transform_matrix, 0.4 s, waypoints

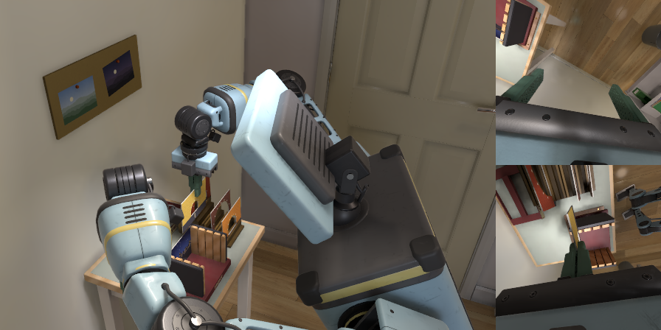R 468 -286 1041, 1 0 -100, -95 30 -1, 1. L 523 66 1090, 0 0 -100, 0 100 0, 110. Base. Camera 267 721 1770, 5 -84 -53, -100 -8 3
right matrix: -0.302 -0.953 0.006 0.468 -0.953 0.302 -0.003 -0.286 0.001 -0.007 -1.000 1.041; gripper: 0.001
left matrix: -1.000 -0.001 0.000 0.523 -0.001 1.000 0.000 0.066 0.000 0.000 -1.000 1.090; gripper: 0.110
base: 0.000 0.000 0.000

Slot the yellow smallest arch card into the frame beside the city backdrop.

right matrix: -0.302 -0.953 -0.004 0.480 -0.953 0.302 0.005 -0.220 -0.003 0.005 -1.000 1.022; gripper: 0.000
